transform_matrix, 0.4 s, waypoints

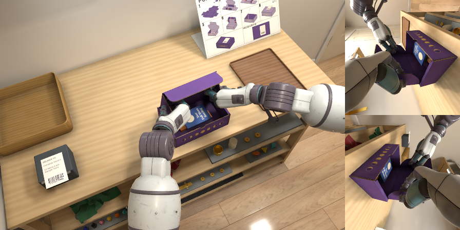R 750 -21 944, 87 -6 -50, 9 99 4, 0, tips 23 51 150, 29 68 153, 6 70 153. L 747 181 953, 86 7 -50, -10 99 -3, 0, tips 23 -50 150, 29 -67 154, 6 -68 153. Base. Camera 187 352 1808, 51 -17 -84, -39 -92 -5
right matrix: -0.493 0.091 0.865 0.750 0.084 0.995 -0.057 -0.021 -0.866 0.044 -0.498 0.944; gripper: 0.000; thumb: 0.023 0.051 0.150; index: 0.029 0.068 0.153; middle: 0.006 0.070 0.153
left matrix: -0.493 -0.102 0.864 0.747 -0.075 0.994 0.074 0.181 -0.867 -0.028 -0.498 0.953; gripper: 0.000; thumb: 0.023 -0.050 0.150; index: 0.029 -0.067 0.154; middle: 0.006 -0.068 0.153
base: 0.000 0.000 0.000

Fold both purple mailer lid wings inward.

right matrix: -0.317 0.083 0.945 0.736 0.086 0.995 -0.059 -0.021 -0.945 0.063 -0.322 0.925; thumb: 0.024 0.072 0.141; index: 0.029 0.051 0.146; middle: 0.007 0.066 0.151
left matrix: -0.320 -0.096 0.942 0.734 -0.078 0.994 0.075 0.180 -0.944 -0.049 -0.326 0.932; thumb: 0.025 -0.072 0.141; index: 0.028 -0.049 0.145; middle: 0.007 -0.067 0.152
